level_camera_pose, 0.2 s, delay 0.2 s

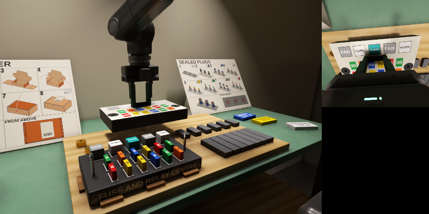R -65 143 613, 0 100 0, 87 0 50, 43. Camera 270, 0 25 97, 100 0 0
R484536403500600500587500550043

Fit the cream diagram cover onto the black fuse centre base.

R485529382500600500587500550033
